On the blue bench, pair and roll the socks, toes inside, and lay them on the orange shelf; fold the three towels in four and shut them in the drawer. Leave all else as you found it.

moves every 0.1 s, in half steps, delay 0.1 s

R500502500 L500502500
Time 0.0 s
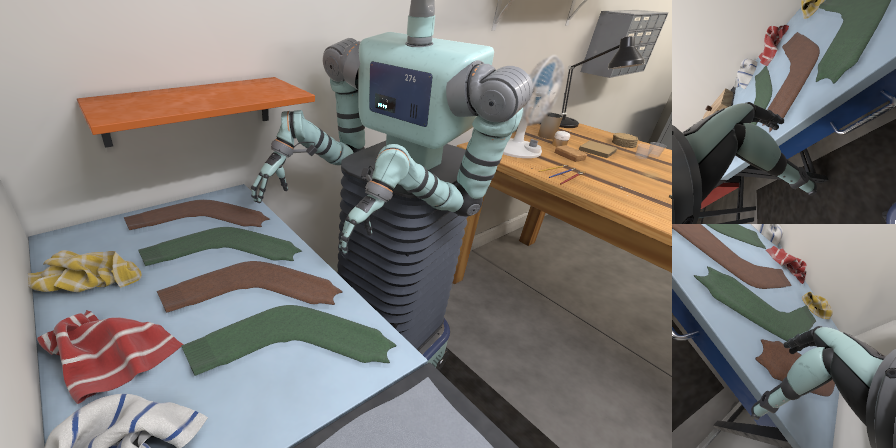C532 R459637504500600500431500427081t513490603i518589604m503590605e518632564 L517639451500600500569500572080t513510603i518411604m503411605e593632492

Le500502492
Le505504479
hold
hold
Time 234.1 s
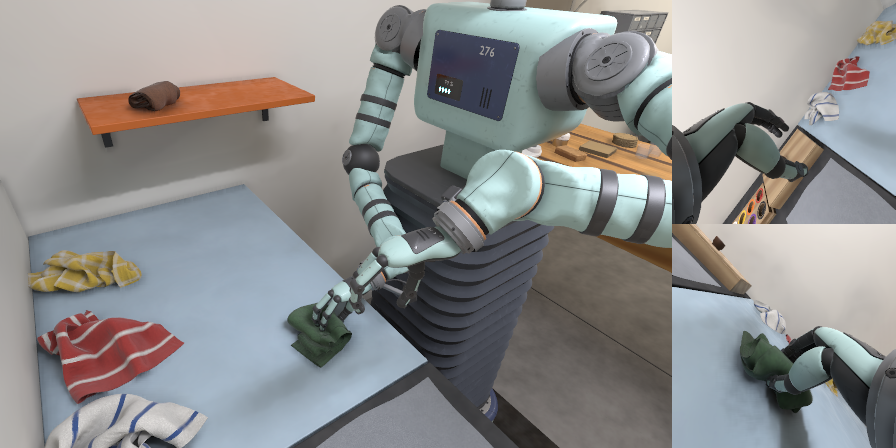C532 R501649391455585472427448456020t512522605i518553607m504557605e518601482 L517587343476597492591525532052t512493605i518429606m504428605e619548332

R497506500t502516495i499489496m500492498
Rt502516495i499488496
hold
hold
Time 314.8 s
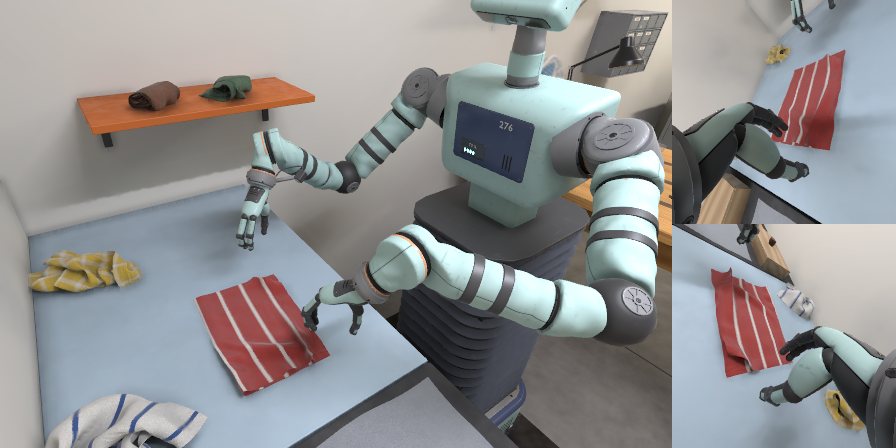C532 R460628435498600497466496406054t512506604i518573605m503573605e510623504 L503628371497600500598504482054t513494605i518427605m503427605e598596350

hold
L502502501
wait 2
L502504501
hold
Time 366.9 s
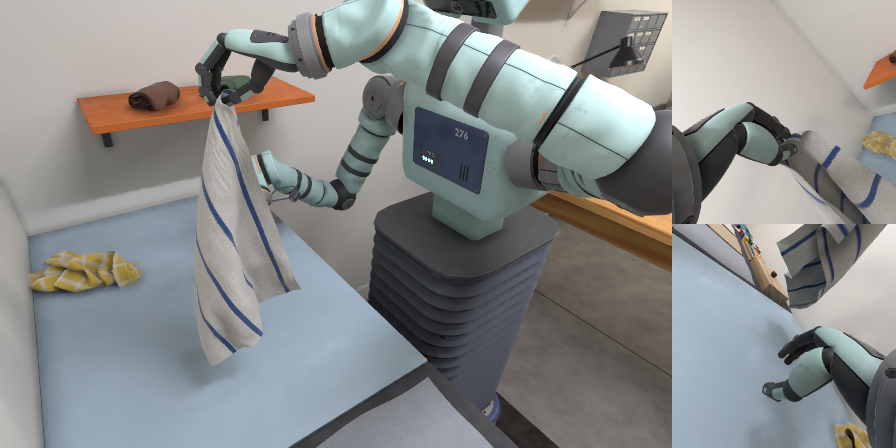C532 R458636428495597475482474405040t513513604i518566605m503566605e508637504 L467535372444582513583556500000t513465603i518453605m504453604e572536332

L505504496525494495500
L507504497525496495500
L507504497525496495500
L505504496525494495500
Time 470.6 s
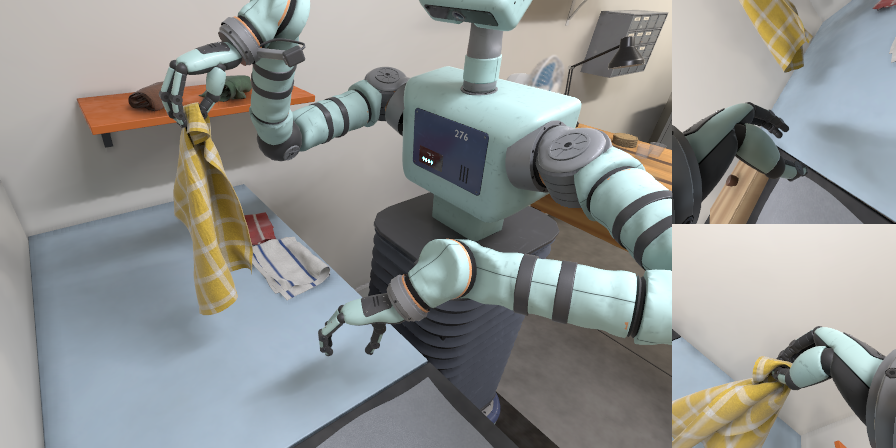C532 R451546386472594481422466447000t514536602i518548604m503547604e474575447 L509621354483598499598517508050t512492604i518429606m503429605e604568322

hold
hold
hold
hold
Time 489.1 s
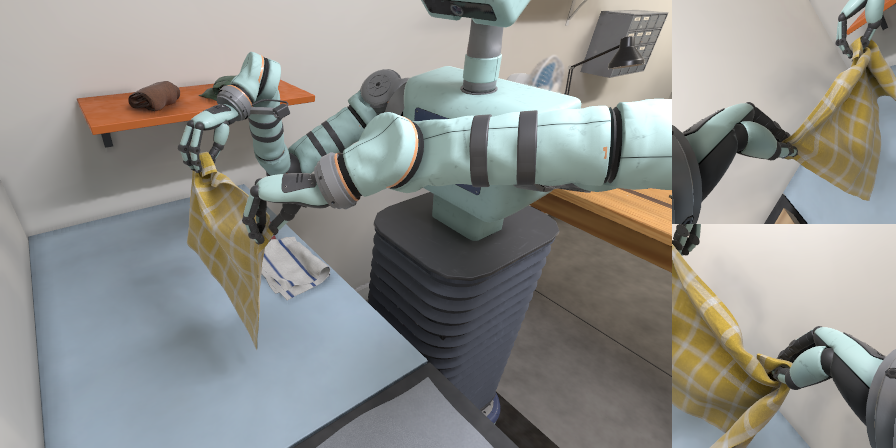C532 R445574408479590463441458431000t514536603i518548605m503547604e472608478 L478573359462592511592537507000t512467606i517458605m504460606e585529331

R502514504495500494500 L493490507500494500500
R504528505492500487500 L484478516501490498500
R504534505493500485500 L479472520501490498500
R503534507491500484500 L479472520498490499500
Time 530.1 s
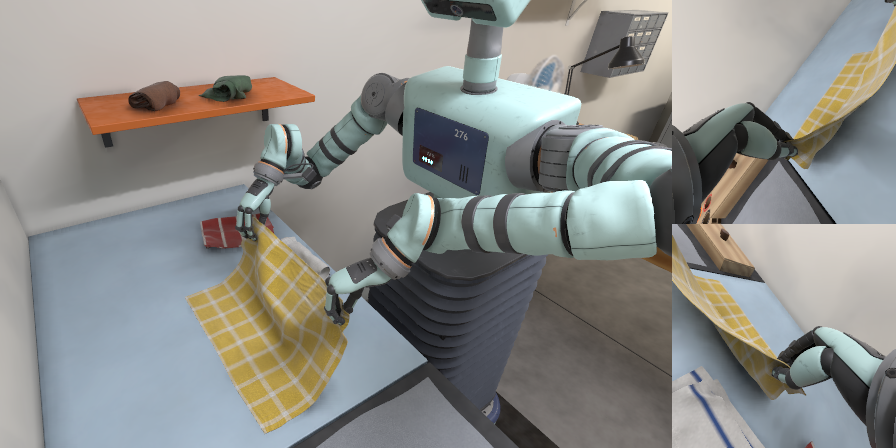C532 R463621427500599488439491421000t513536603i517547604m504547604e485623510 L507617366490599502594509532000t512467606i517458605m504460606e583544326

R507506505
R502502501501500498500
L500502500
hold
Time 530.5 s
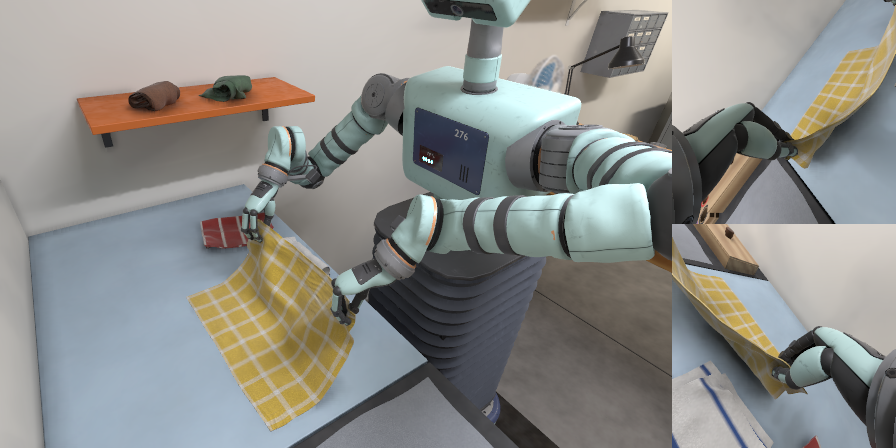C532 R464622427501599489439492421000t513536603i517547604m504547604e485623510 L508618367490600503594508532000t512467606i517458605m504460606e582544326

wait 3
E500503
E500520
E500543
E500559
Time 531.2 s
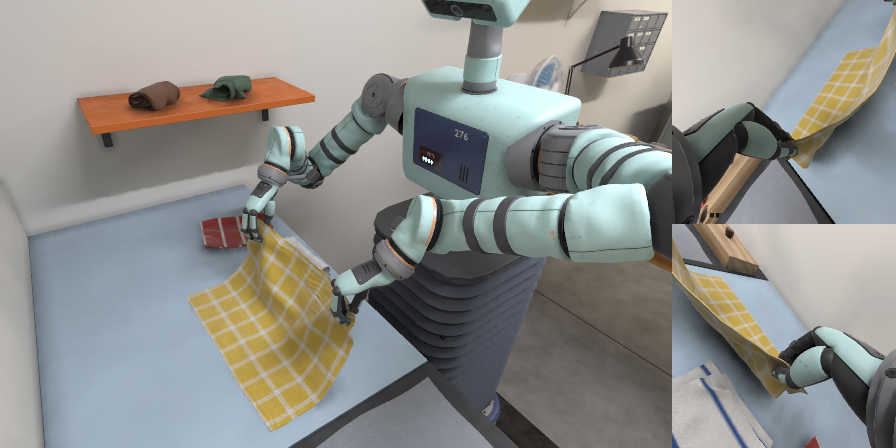C532 R464622427501599489439492421000t513536603i517547604m504547604e485623510 L508618367491600503594508532000t512467606i517458605m504460606e582544326

E500554
hold
hold
hold
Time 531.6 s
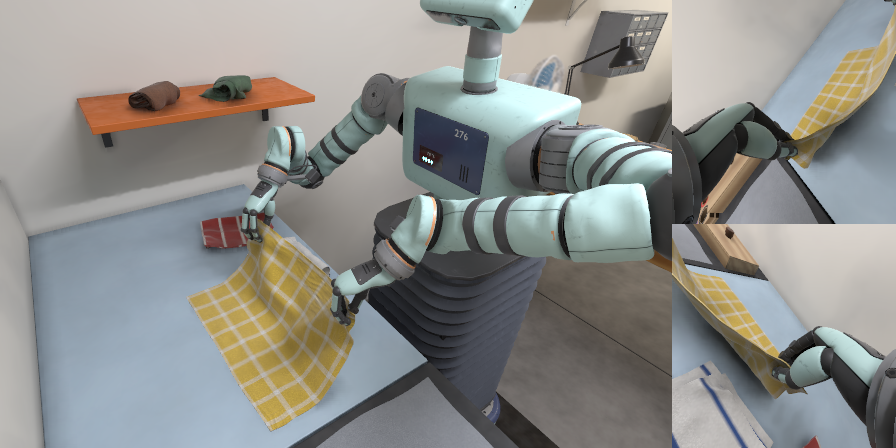C532 R464622427501599489439492421000t513536603i517547604m504547604e485623510 L508618367490600503594508532000t512467606i517458605m504460606e582544326

hold
hold
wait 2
R495512494503500499500 L493512493501500498500
R485524487506502499500 L481522485502498494500
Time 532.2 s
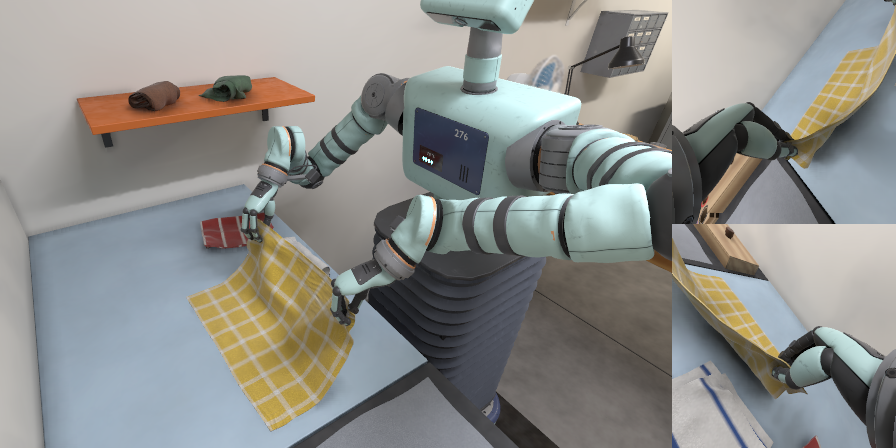C532 R464622427501599489439492421000t513536603i517547604m504547604e485623510 L508618367491600503594508532000t512467606i517458605m504460606e582545326

R481526485508504498500 L476524481500496493500
R481526485508504498500 L476522481500496493500
R484526484507502497500 L478522482500498493500e475500507
R484524484507502497500e500502476 L478522482500498493500e475500507
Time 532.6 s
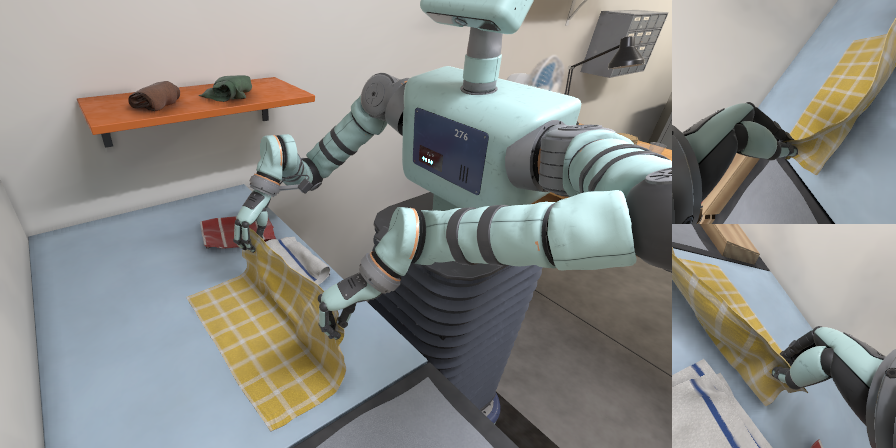C532 R460628423503600496437498422000t513536603i517547604m504547604e484623506 L503623362497600503594502534000t512467606i517458605m504460606e577546327

R483520486507502497500 L478520482502498494500e478500507
R483518486507502497500 L480520484503498492500e478502507
R483516486507502497500 L480520484501498491500
R483516486508502496500 L480518484501498491500
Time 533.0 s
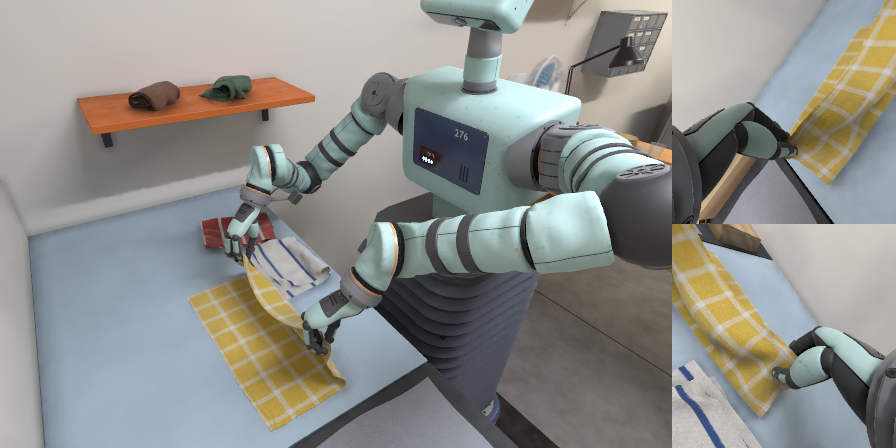C532 R455632420505600501436504423000t513536603i517547604m504547604e483623500 L498628358503600505593496536000t512467606i517458605m504460606e572547329

R483516486508502496500 L480518484501498491500
R483516486508502496500 L480518484501498491500
R483516486508502496500 L480518484500498493500
R483516486507502497500 L480518484500498493500
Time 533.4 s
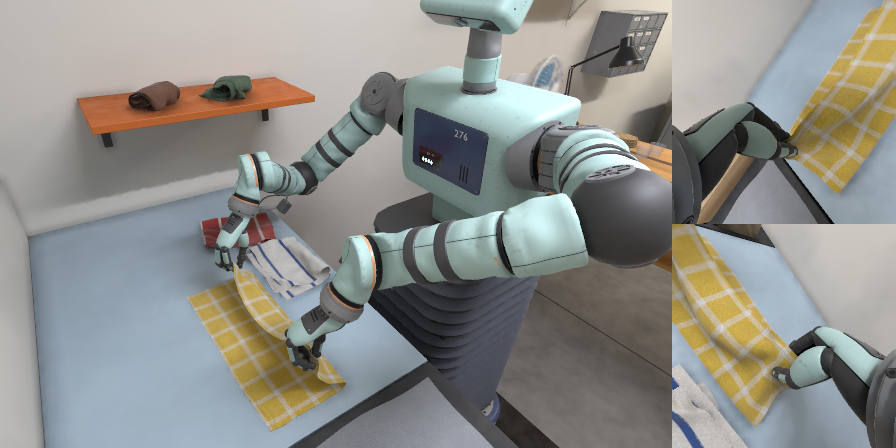C532 R451636417509599507435512425000t513536603i517547604m504547604e480621495 L493632354510599506592489537000t512467606i517458605m504460606e566548331

R483516486507502497500 L481520485501498491500
R482516488508502496500 L480520486501500491500
R484518489507502497500 L483522486502498494500
R488518489505502496500 L486524488502498494500
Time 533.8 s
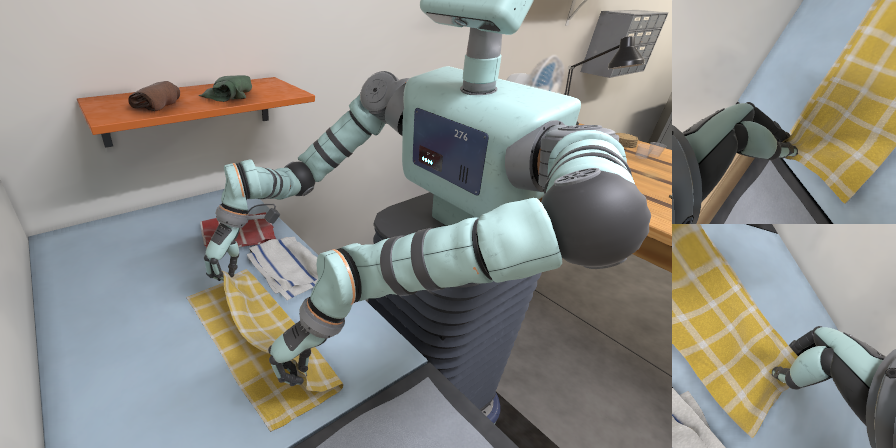C532 R447639414513598513435518426000t513536603i517547604m504547604e479619490 L488636351516598507591482538000t512467606i517458605m504460606e561551333

R490518490505502496500 L488524489502498494500
R488518489505502496500 L488524489502498494500
R488520489505502496500 L488526489503498495500
R487520491505502496500 L488526489503498495500
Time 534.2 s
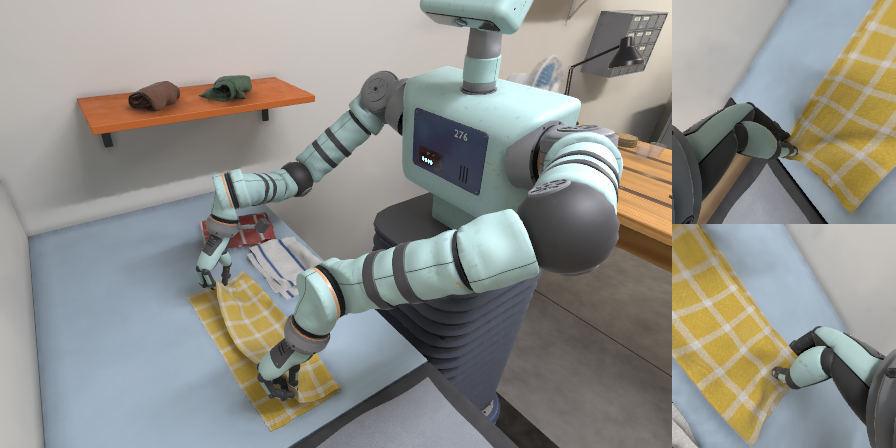C532 R444643411516597517434524428000t513536603i517547604m504547604e478617486 L485641348521597510589477539000t512467606i517458605m504460606e557555334

R487518491502502497500 L487526491502498494500
R490516490502502497500 L487524491501498496500
R493510495 L493514495501498498500
R498504499
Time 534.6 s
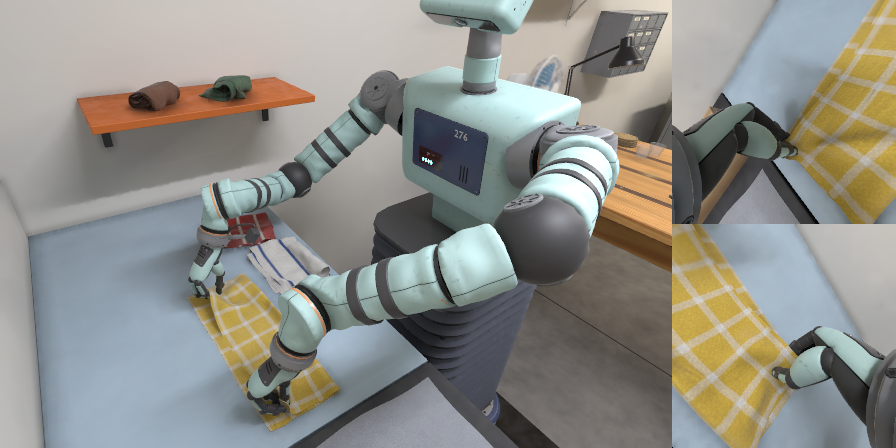C532 R442647409519596520434528430000t513536603i517547604m504547604e477616483 L482646346525596512588472540000t512467606i517458605m504460606e554560336

hold
hold
hold
R496502502 L498502499
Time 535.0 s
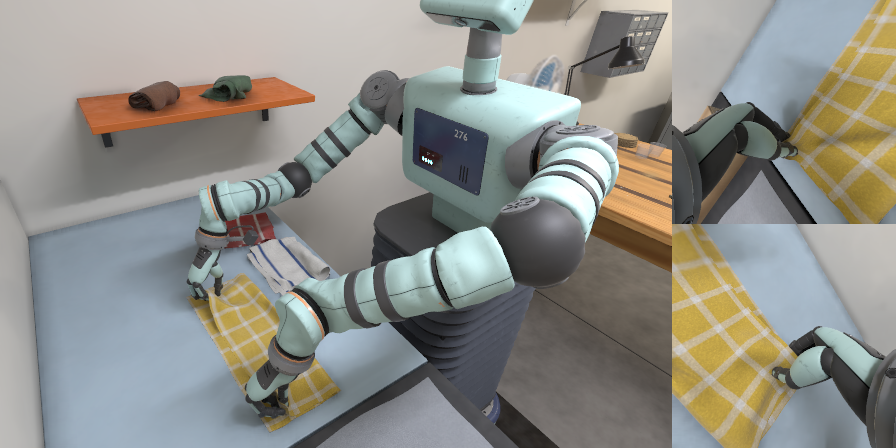C532 R441647409519596520434527430000t513536603i517547604m504547604e477616483 L482647346525596512587472540000t512467606i517458605m504460606e554559336

R492502504 L497504498
R491502503 L496504499
R491504503 L496502499
R491504506 L497504501
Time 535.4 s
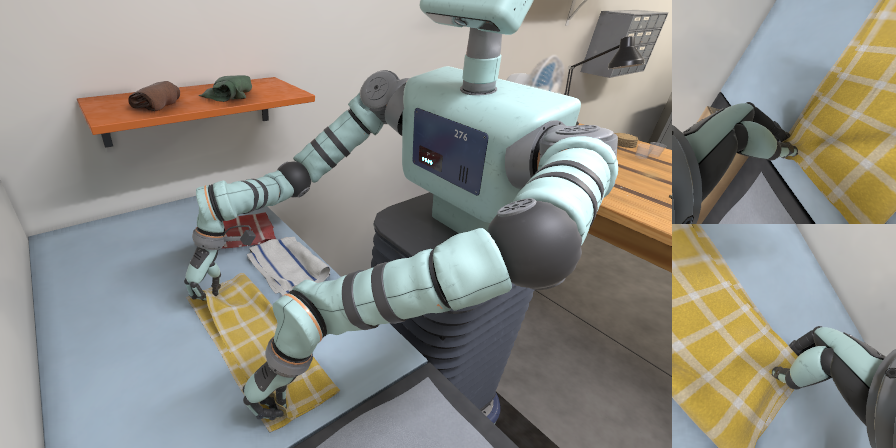C532 R439647409519596520434528430000t513536603i517547604m504547604e477615483 L481647345525596512587472540000t512467606i517458605m504460606e553560337

R492502504 L497504501
R496502502
hold
hold
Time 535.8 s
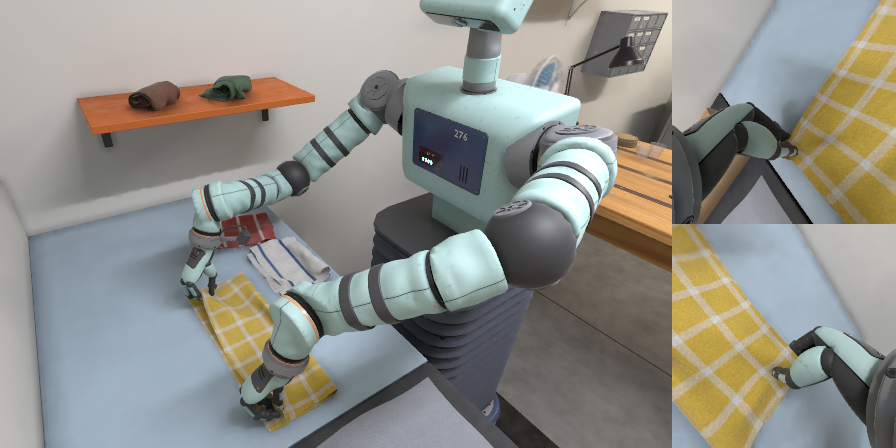C532 R438648410519596520434527430000t513536603i517547604m504547604e476615483 L481647345525596512588472540000t512467606i517458605m504460606e553561337

hold
R500500500i500494498 L500502500m500505497
R498500496t500502499i500496499m500500501 L496500499t502487496i500507497m500503498
R496500495t500495501i500502500m500503501 L496500499t501497498i501497501m500496499
R496500495t500491502i500504501m500504502 L497500498t501497499i501500500m500497499
R496500495t500486502i500510501m500509501 L497500498t501503499i501493500m500492499
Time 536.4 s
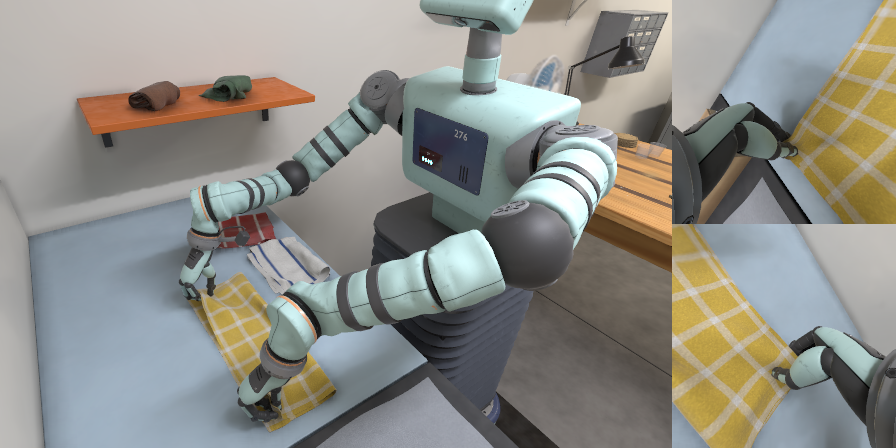C532 R437648409519596520434528430001t513534603i517547604m504548604e476614482 L479647345525596512587472540000t512467605i517457606m503458606e552561337

R496500495t500493501i501504500m500503500 L497500498t501500499i500498499m500496500
R497500498t500492500i500507500m500507500 L497500498t501506499i500492498m500492500
R497500498t500499500i500501500m500501500 L496500499t500502499i500497499m500498500
R496500495t500494500i500507500m500507500 L496500499t500507500i500493500m500494500
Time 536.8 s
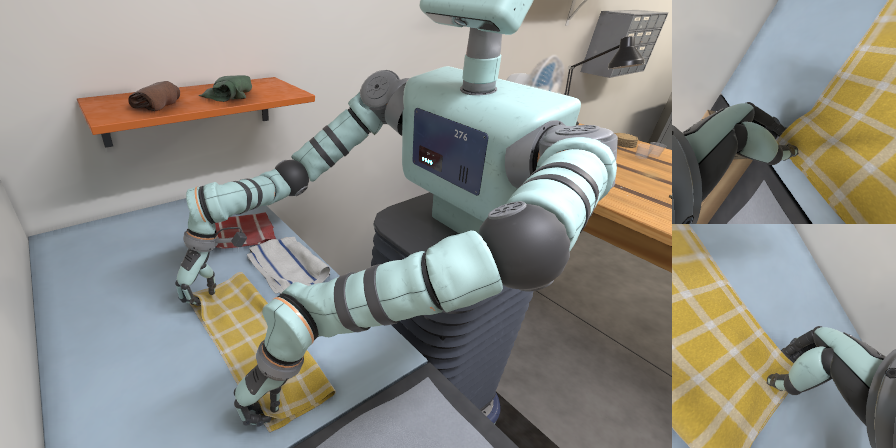C532 R436648408519596520434528430019t513523604i518555605m504555605e475613480 L478647344525596512587472540005t513469604i518452604m503451605e552562338

R496500495t500498500i500502500m500502500 L496500499t500504500i500497501m500497500
R496500495t500493500i500507500m500507500 L497500498t500509500i500492501m500492500
R496498495t500498500i500501500m500502500 L497498498t500503500i500497500m500497500
R498490496498498503500t500493500i500506500m500506500 L497492501498502503500t500507500i500493500m500493500
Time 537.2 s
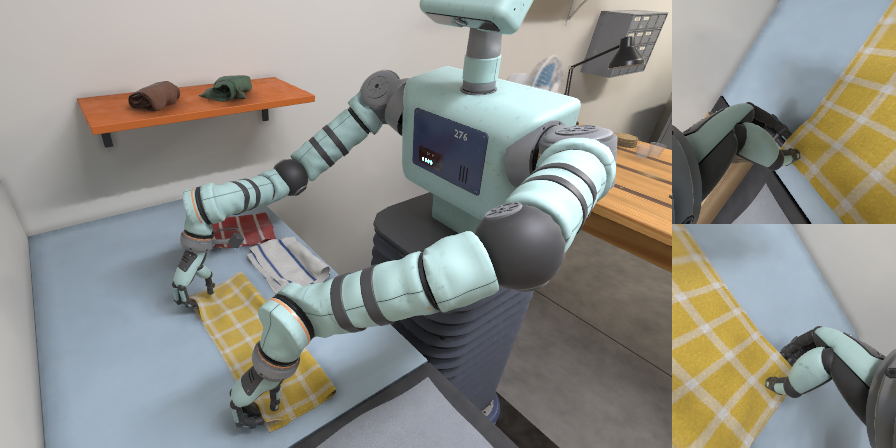C532 R435647407519596520434528430029t513519604i518561605m504560605e475612479 L477647343525596512587472540018t513476604i518445605m503445605e551563338

R498482496494496505500t500498500i500502500m500501500 L497484501495504507500t500503500i500498500m500498500e503482499
R495480497494496505500t500493500i500507500m500507500 L497480501497504508500t500508500i500493500m500493500
R495478497494496505500t500498500i500502500m500502500 L496478499496504509500t500503500i500498500m500498500
R496478495493496507500t500493500i500506500m500506500 L497480498496504509500t500507500i500493500m500493500
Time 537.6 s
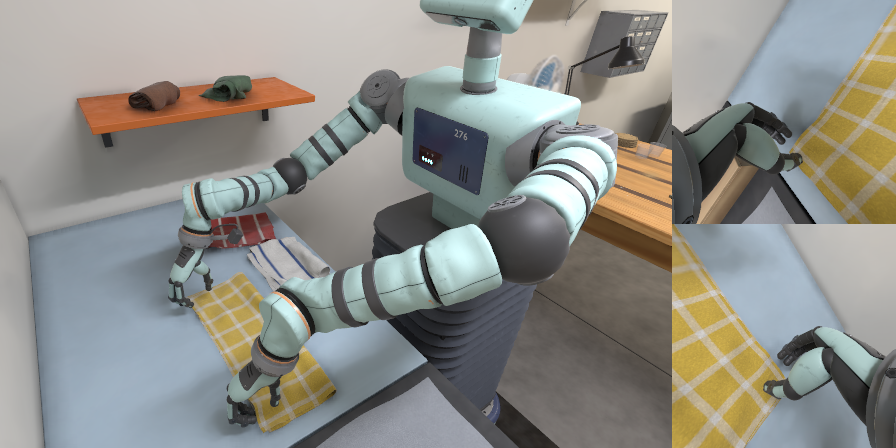C532 R433643405515597517435523427039t513514604i518565605m504565605e474611479 L476643343521597509590477538029t513482604i518440605m503440605e552559338

R496478495493496507500t500498500i500501500m500501500 L497480498497504508500t500502500i500498500m500498500
R498480496494496505500t500494500i500505500m500505500 L497480498497506508500t500507500i500493500m500493500
R498480496494496505500 L497480498497504508500t500507500i500493500m500493500
Rt500497500 L499488502498502506500
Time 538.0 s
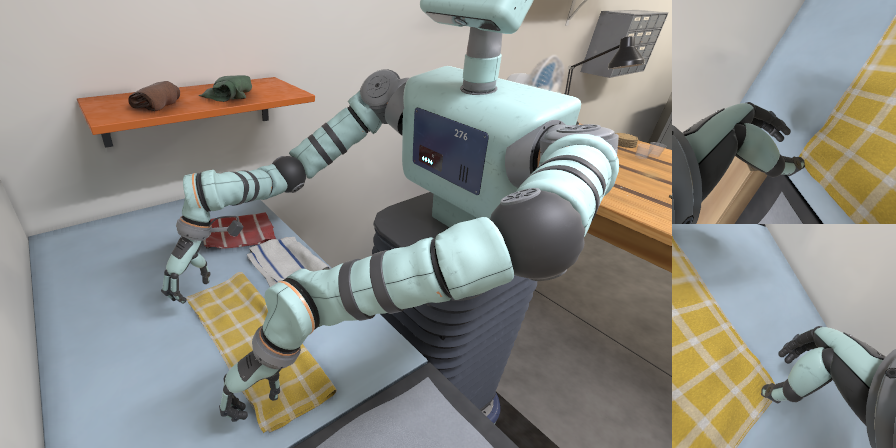C532 R432639404510599512436516424048t512509605i518569605m503569605e474611481 L474639342515599506592484535040t513487604i518434605m503434605e554556336

R500498500
L502500501
hold
R503500499500496500500t500499500i500501500m500501500 L502500504500502500500t500502500i500499500m500498500
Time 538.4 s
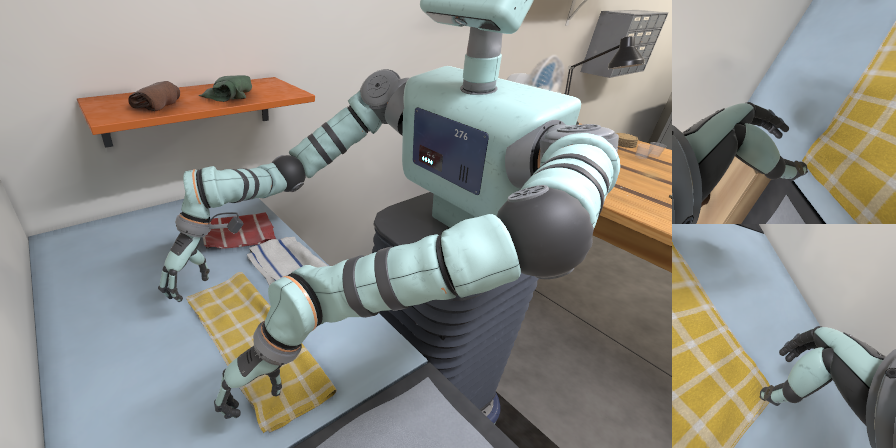C532 R432638404509599511437514424051t512507605i518571605m503571605e473611481 L474637342513599506593486535049t513491604i518430605m503430605e555556336

R509500497497486501500 L507500515499514502500
R515500493494476501500t500498500i500502500m500502500 L509498526499526504500i500498500
R518502491493472503500t500498500i500502500m500502500 L509498533500530507500t500502500i500498500m500498500
R520502489493472503500t500497500i500503500m500503500 L511498534500530507500i500498500
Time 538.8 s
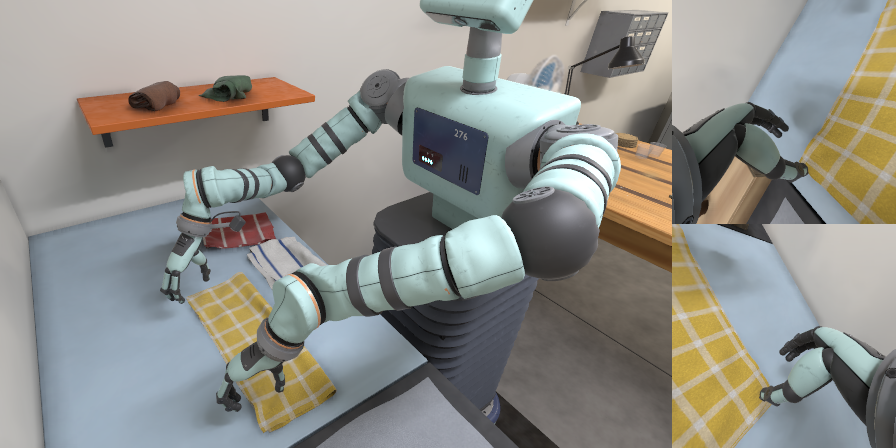C532 R434637402507599509447512416054t512506605i518573605m503573605e474611482 L475637346511599503597488522052t513493604i518428605m503428605e557556335

R517502490493472503500 L511498534501530506500t500503500i500498500m500498500
R517500490494470501500t500497500i500502500m500502500 L511498534501530506500e508498496
R518500491494470501500i500502500m500502500 L511500534500530507500t500503500i500497500m500497500
R518502491493472503500t500497500i500502500m500502500 L511498534500530507500i500498500m500498500
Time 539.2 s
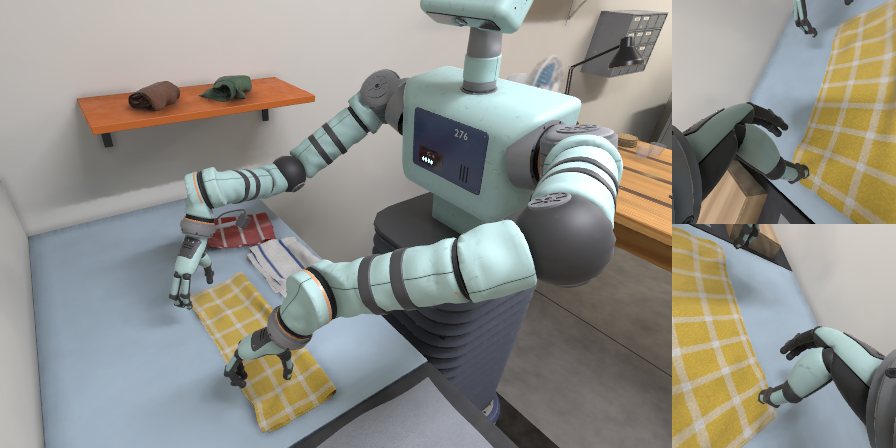C532 R437637399504600506468507406059t512503605i518575605m503575605e474611482 L477636353507600501600493499057t513496604i518426605m503426605e559556333

R518502491493472503500i500502500m500502500 L511498534501530506500t500503500i500497500m500497500
R517500490494472501500t500498500i500502500m500502500 L511498534501530506500t500502500
R518500488494472501500i500502500m500502500 L511498534501530506500t500503500i500497500m500497500
R518502488494470501500 L509500536501530506500
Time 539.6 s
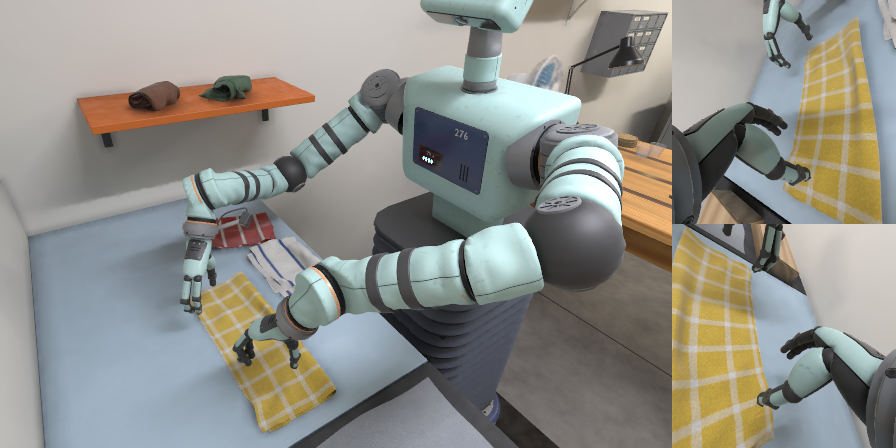C532 R441638397501600502489502401064t512501605i518578605m503578605e474611481 L479636361502600500597498476062t513498604i518423605m503423605e561558332

R521508483497468501500 L502508543501532503500
R526514477497468501500 L495516550502532501500
R528516473500468500500 L491520552500530500500
R528516473500468500500 L491518552500530500500
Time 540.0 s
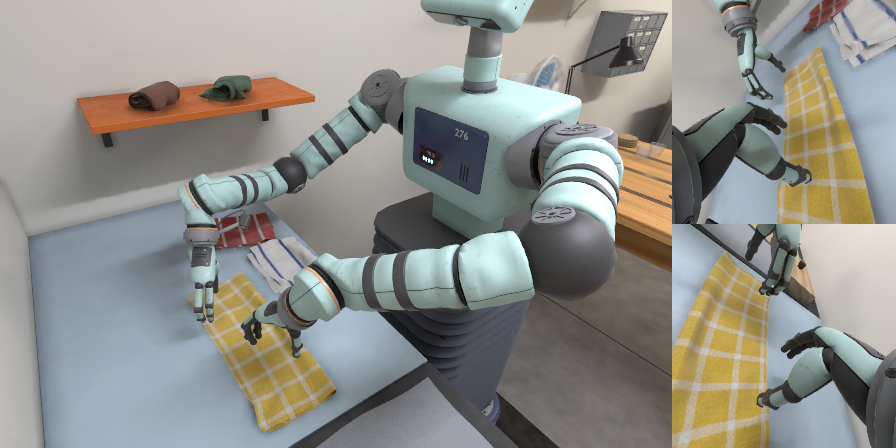C532 R446640392500600500513500401065t512501605i518579605m503579605e475610476 L478638370500600501588500453066t513500604i518421605m503421605e558563334

R530516474500468500500 L492518550500530500500
R530516474500468500500 L492518550501530503500
R528516473500468500500 L491518552501530503500
R528514473500468500500 L491520552500530500500
